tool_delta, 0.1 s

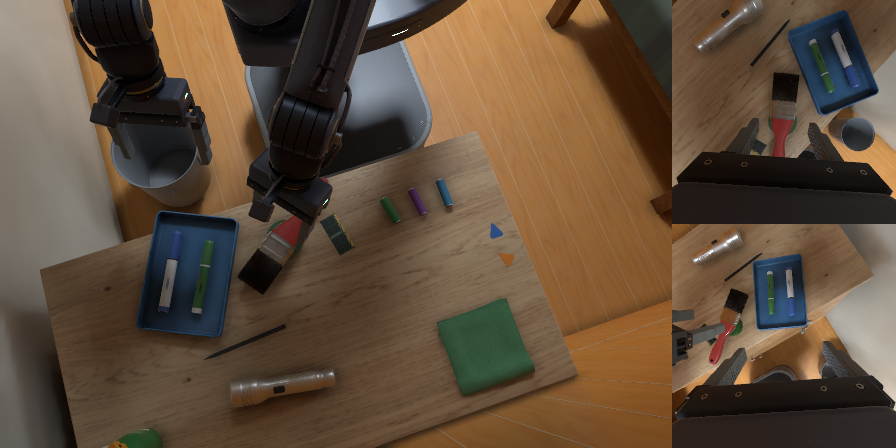R -249 792 300, 4 91 -41, -99 9 11, 110. L -83 851 209, -20 93 -31, -84 0 55, 70. Camera 1740, 0 97 23, 100 0 0

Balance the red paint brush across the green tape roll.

R500500500500500500499 L485501451500500500540
